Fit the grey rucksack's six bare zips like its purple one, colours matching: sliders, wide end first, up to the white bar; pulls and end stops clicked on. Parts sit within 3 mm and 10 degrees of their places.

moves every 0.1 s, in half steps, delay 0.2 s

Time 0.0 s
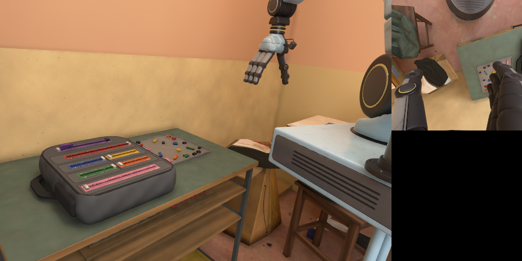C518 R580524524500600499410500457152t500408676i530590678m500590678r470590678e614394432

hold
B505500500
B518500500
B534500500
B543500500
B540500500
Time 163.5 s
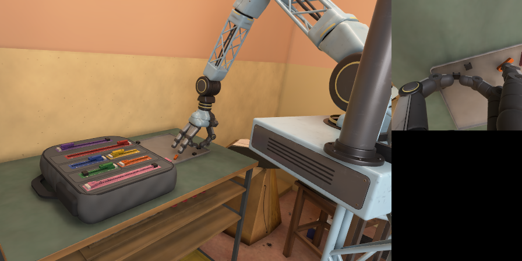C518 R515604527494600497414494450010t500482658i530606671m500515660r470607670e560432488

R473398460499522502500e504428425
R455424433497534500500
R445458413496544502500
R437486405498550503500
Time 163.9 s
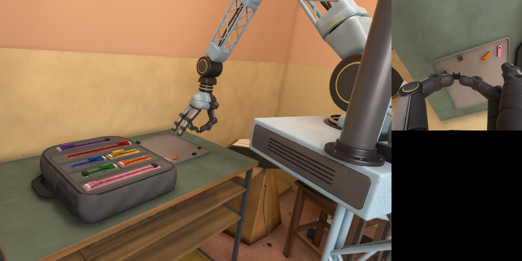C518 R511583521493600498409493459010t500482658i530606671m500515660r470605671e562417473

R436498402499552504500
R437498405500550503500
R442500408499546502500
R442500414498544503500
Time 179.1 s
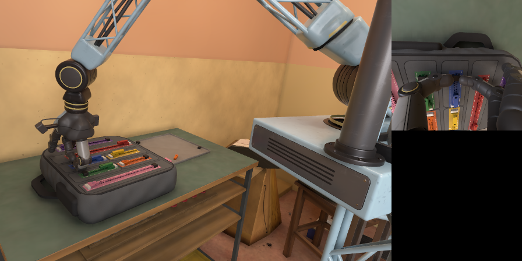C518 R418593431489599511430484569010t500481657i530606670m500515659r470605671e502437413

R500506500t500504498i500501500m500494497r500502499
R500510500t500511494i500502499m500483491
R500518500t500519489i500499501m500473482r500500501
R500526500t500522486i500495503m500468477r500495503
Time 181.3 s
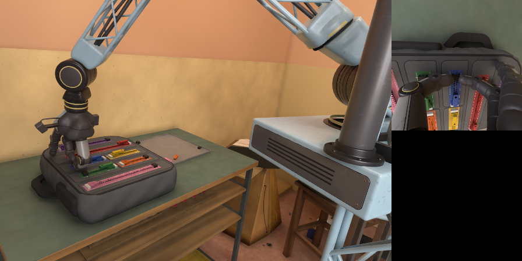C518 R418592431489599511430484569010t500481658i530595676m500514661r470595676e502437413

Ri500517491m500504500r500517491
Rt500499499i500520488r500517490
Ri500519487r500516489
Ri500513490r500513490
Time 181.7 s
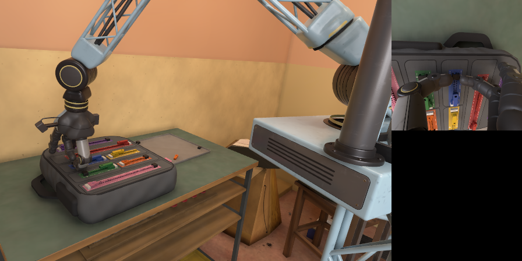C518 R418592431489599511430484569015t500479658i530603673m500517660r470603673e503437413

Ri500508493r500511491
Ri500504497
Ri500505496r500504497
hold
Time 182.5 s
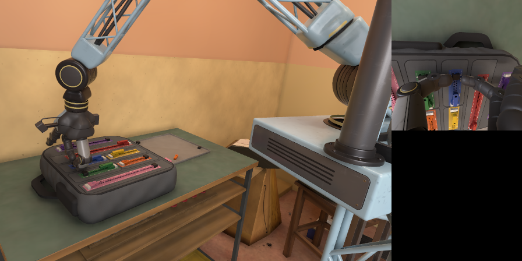C518 R418592431489599511430484569017t500479657i530623658m500519660r470625657e503436413

R548452546499546502500i500503497
R568466569497570500500
R580484583498582499500
R584498588498586499500
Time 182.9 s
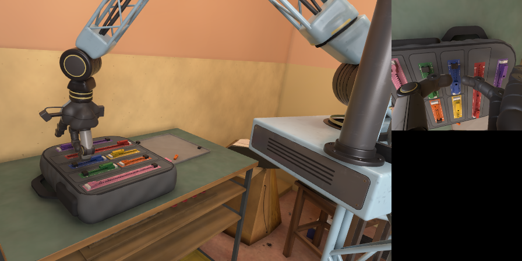C518 R425583438491599513447484583017t500479657i530623659m500519660r470625657e509428412

R585502589498586499500
R587500591498588499500
R587500591500588497500
R585500589501586498500
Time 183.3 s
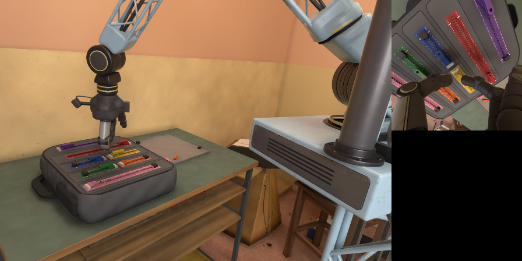C518 R442582455500599514505486599017t500479657i530622659m500519660r470625657e511426412

R585500589500586500500
R587498591500586500500
R587500591498586499500
R587502588498586499500
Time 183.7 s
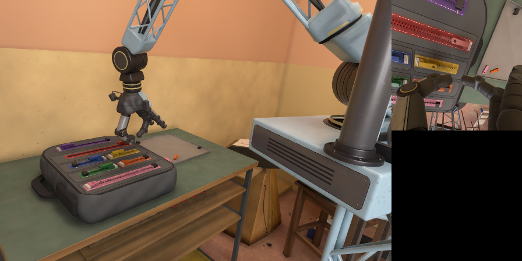C518 R458582471508599512557486581017t500479657i530622659m500519660r470625657e512426415

R585506589500586500500
R582522584500580500500
R575542577500572500500
R559566562500558500500
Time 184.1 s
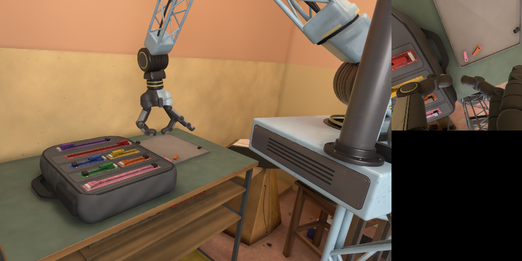C518 R478583492513599504596487525017t500479657i530622659m500519660r470625657e512428426

R540584543500540500500
R525584524501522498500
R512568511501510498500
R503542502
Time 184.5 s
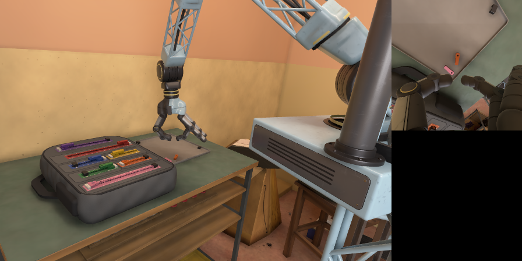C518 R489598503514599498598486488017t500479657i530622659m500519660r470625657e506440437

R500520500
hold
R500498500
hold
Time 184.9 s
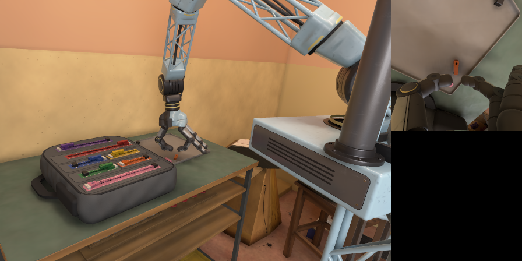C518 R490605504514599498598486485017t500479657i530622659m500519660r470625657e504444439

hold
hold
hold
R504518501
R507536500500502500500
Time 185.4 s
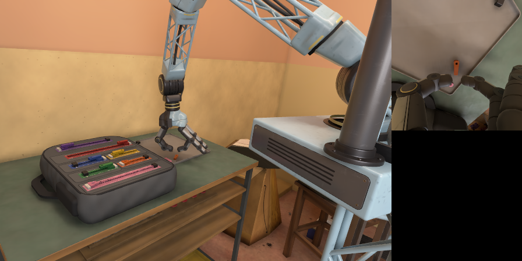C518 R490605504514599498598486486017t500479657i530622659m500519660r470625657e504444439

R507542500
R503534500
R500518500
hold
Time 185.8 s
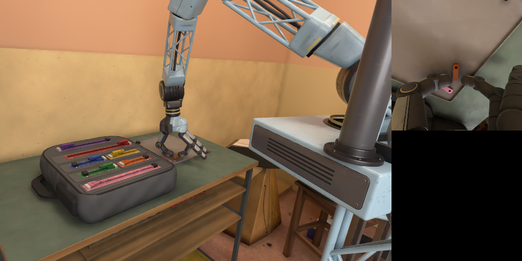C518 R491613504514599498598486485017t500479657i530622659m500519660r470625657e502448441

R500500500
Rt500501501i500502498m500498500
Rt500505501m500495500
Rm500495500
Rt500505500m500495500
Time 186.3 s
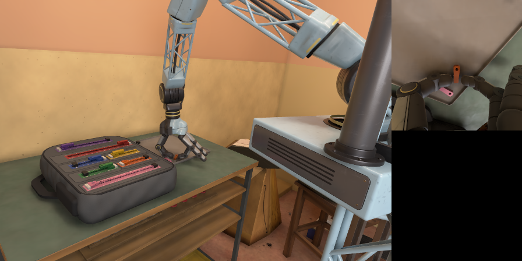C518 R491613504514599498598486485015t500479658i530622660m500518660r470625657e502449442

Rt500504500m500495500
Rt500504500m500495500
Rt500502498m500495497
Ri500501499r500498502
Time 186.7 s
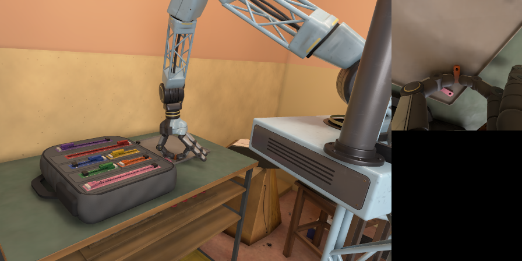C518 R491613504514599498598486485005t500484658i530621660m500513661r470625657e502449442

Rt500503497m500493496r500497502
Ri500500499m500494498r500497502
hold
Rt500505498i500501499m500493497r500496503
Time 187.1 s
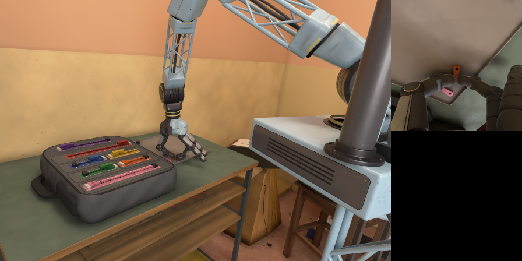C518 R491613504514599498598486485005t500484658i530619662m500512660r470621660e502449442

hold
R500500500t500506497i500503498m500492496r500496504
R500490500m500491496r500496503
R500474500
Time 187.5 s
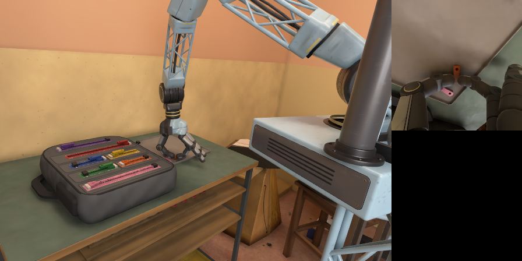C518 R491613504514599498598486485004t500484658i530617664m500512660r470618662e502449442

R501448498500498500500t500507496i500500499m500489494
R500424497500492500500t500508496i500499500m500488494r500498501
R496400489500474500500i500497502m500488493
R490388480500454500500t500509495i500495504m500487493r500498502
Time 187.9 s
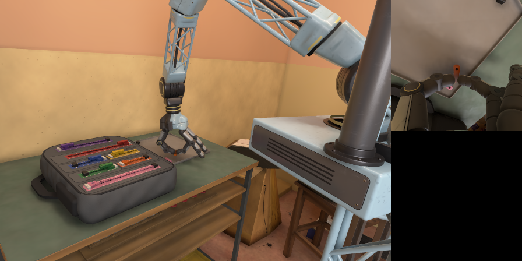C518 R491606504514599498598486486004t500484658i530618663m500512660r470614665e504445440

R484402471500428500500
R481430463500406497500i500496503m500485491r500498501
R479464459500396497500
R478484456501394498500t500510494i500497502m500484491r500498501
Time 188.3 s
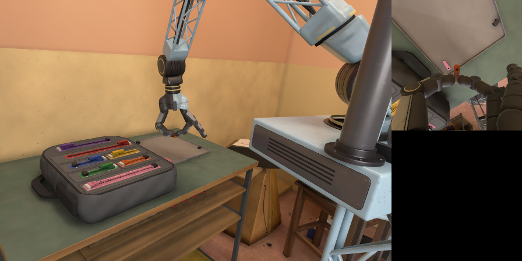C518 R488584498513599505593486534004t500484658i530613666m500512660r470612667e515426430

R481496458500396500500t500511493m500483490
R479498459500396500500
R479500459500396500500t500512493i500498501m500482489r500498501
R479500459500394500500
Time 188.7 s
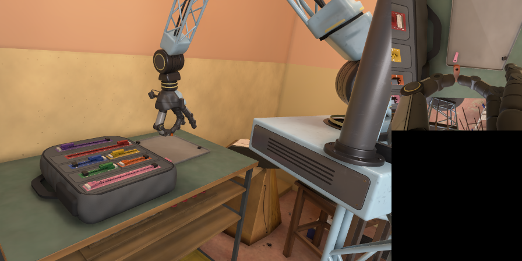C518 R483582490506599513543486589004t500484658i530611668m500511661r470610668e523419430

R480500460500396500500t500513492i500498501m500481488r500498502e541480539
R481500463500396500500i500498501m500480487e543484545
R482500461500396500500e541488551
R479500462500396500500t500514491i500498501m500479486r500498501e542492557
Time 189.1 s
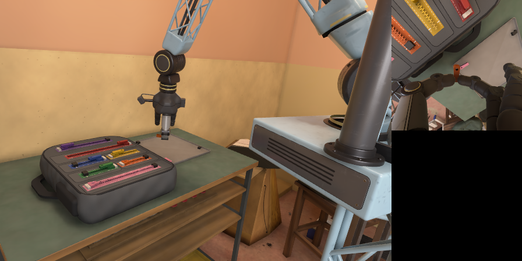C518 R479582482497599514479486597004t500484659i530608669m500512661r470609669e529415434

R480500460500396500500e542498564
R481502463498396499500t500515490i500498501m500477485r500498501e543506570
R481500463498396499500e541512576
R481502463498396499500i500498501m500476484r500498501e539520582
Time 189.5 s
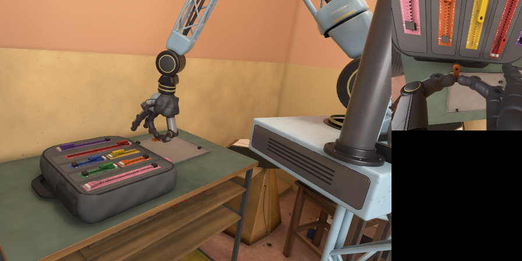C518 R474582473488599508413486547004t500484659i530606670m500512661r470607670e538414447

R478502463497396500500e535526584
R478502463497394500500t500516489i500498501m500475483r500498501e532536584
R478502463498394499500e526544585
R478502463498396499500t500517488i500498502m500474481r500498501
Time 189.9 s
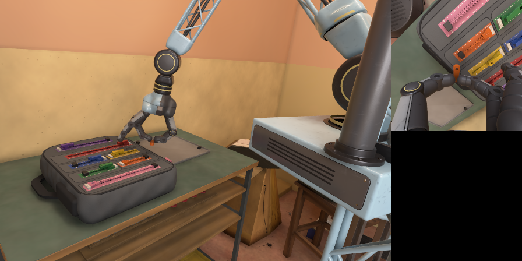C518 R470582466486599499402486483004t500484659i530605671m500511661r470605671e544417458

R476502462498396499500
R477502460498396499500t500518487i500498502m500473480r500497501
R476502459498396499500
R476502459498396499500t500519487i500498501m500471479r500498501
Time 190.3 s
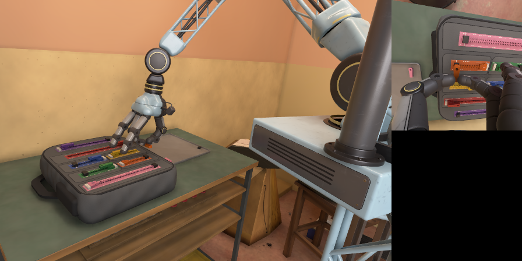C518 R465582456493599489449487415004t500484659i530603673m500511661r470602672e547429477

R476502459500394500500
R476500459500394500500t500520486m500470478r500498501
R476500459500396500500t500520485i500498500m500470477r500498501
R479502462498404499500
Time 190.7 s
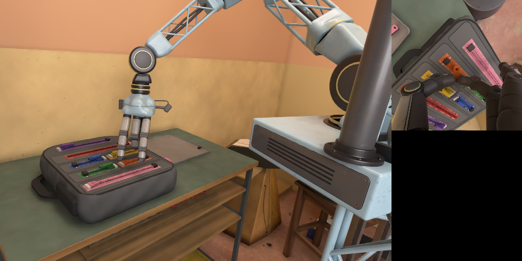C518 R460582448503599487522487403003t500484659i530601674m500511661r470601673e543441485

R483508470500426500500t500521485i500498501m500469476r500498501
R487512480500450500500e476534505
R496510489500476500500t500522484i500498501m500468475r500498501
R498504496500492500500t500522483m500467474r500498501
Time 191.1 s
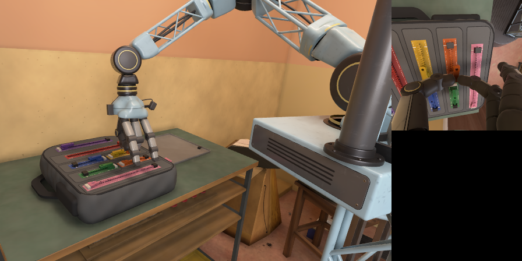C518 R456583443509599490567486427003t500484659i530599674m500511661r470599674e538448487

Ri500497501m500467473r500498501
hold
R502500501t500523483r500498501
hold
